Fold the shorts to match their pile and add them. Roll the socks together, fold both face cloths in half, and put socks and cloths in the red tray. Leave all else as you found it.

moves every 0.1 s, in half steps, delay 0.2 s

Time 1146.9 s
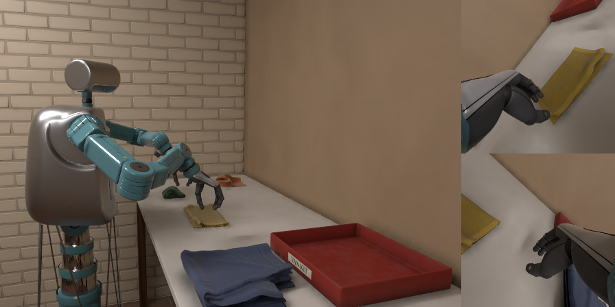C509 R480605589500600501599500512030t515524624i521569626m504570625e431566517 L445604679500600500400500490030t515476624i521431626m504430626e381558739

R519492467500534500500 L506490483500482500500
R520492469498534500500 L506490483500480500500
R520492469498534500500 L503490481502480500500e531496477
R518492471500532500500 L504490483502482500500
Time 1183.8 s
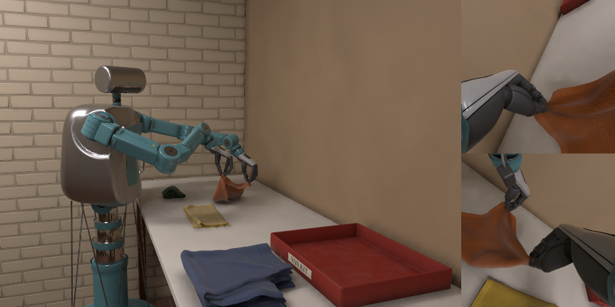C509 R491591691500600501600500510001t514536625i521551626m505553625e437567626 L522605733500600500404500527000t514462625i521448626m505448626e439554781

R506450471e510466474 L479428495500482500500
R505452469500500500500e513456466 L479428493500482502500
R507452467e512448460 L477432493500482502500e503464506
R509456464e509454462 L474436492500482500500e503464504
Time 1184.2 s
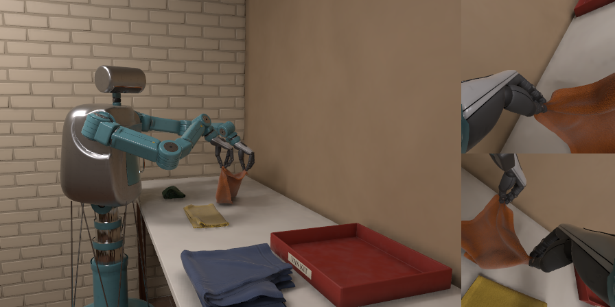C509 R492580685500600500599500511001t514536625i521551626m505553625e439560621 L518590732500600500401500513000t514462625i521448626m505448626e438548784

R512456462500498500500e503466469 L474438490500482500500
R514460459e500476472 L476442485500482502500
R517460453 L478444475500484502500
R520460446 L481446464500484500500t505466484
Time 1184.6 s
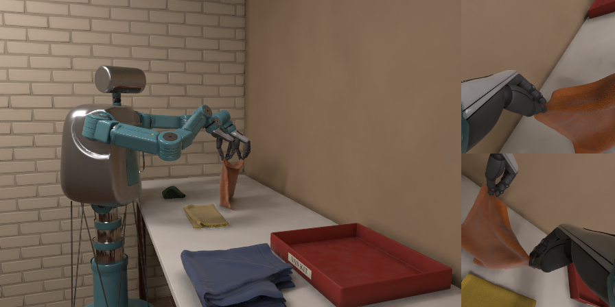C509 R494571677500600500599500512001t514536625i521551626m505553625e440552614 L512576730500600499400500500000t514462625i521448626m505447626e439541784

R524464442 L481450454500482500500
R525464440 L482452446500482500500
R529466435500498500500 L483454440500482500500
R527470437 L485458442502482502500
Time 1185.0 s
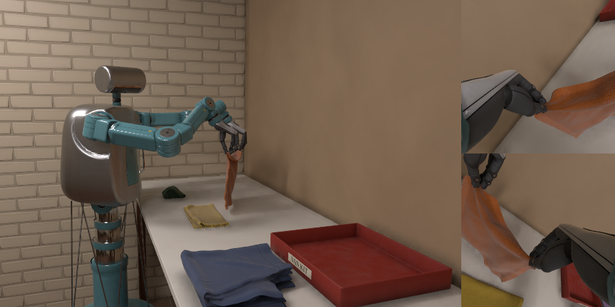C509 R499564667500600500599500512001t514536625i521551626m505553625e440548607 L508567722500600499401500489000t513462625i521448626m505447626e443535777

R518480461 L490474461
L496490486500496500500
hold
R500500502
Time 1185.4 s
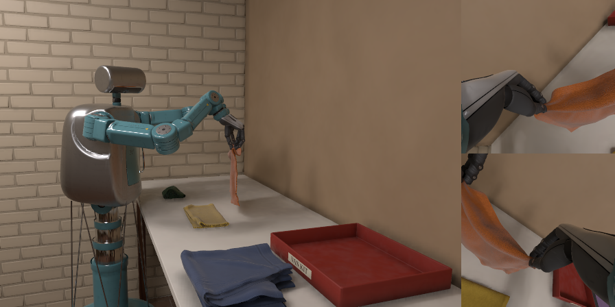C509 R503559656500600500599500513001t514536625i521551626m505553625e439545603 L506560712500600500402500479000t513462625i521449626m505447626e445531768

hold
hold
L500502500
R500500500 L500502500
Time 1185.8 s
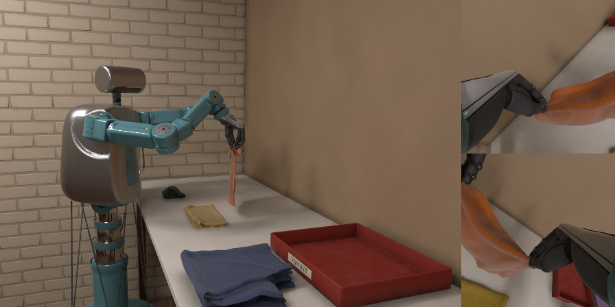C509 R503559656500600500599500512001t514536625i521551626m505553625e439545603 L506560713500600500402500479000t513462625i521449626m505447626e445531769

L500502498
hold
hold
hold
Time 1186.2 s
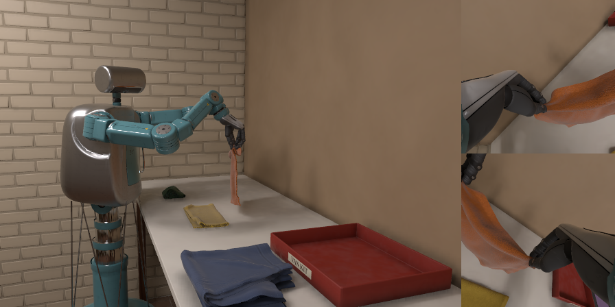C509 R503559656500600500599500512001t514536625i521551626m505553625e439545603 L506560712500600500402500479000t513462625i521449626m505447626e445532768

hold
hold
hold
hold
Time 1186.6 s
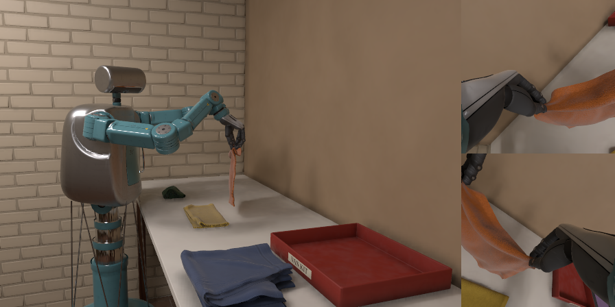C509 R503559656500600500599500512001t514536625i521551626m505553625e439545603 L506560712500600500402500479000t513462625i521449626m505447626e445532768

hold
hold
hold
hold
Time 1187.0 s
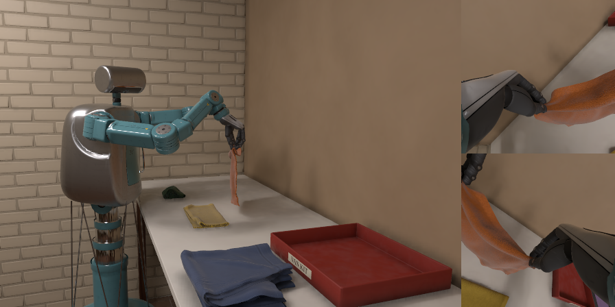C509 R503559656500600500599500512001t514536625i521551626m505553625e439545603 L506560712500600500402500479000t513462625i521449626m505447626e445532768

hold
hold
hold
hold
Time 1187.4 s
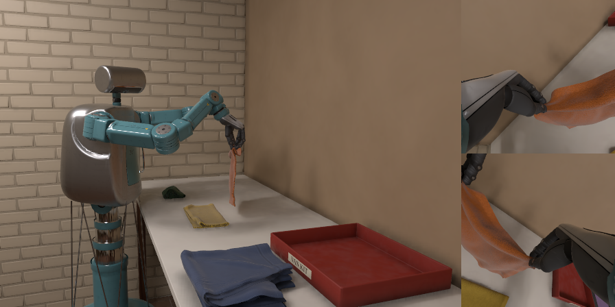C509 R503559656500600500599500512001t514536625i521551626m505553625e439545603 L506560712500600500402500479000t513462625i521449626m505447626e445532768

hold
hold
hold
hold
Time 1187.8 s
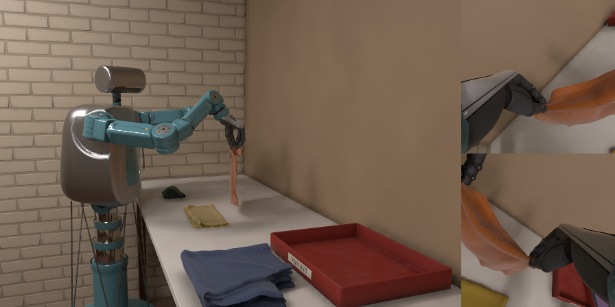C509 R503559656500600500599500512001t514536625i521551626m505553625e439545603 L506560712500600500402500479000t513462625i521449626m505447626e445532768

hold
hold
hold
hold
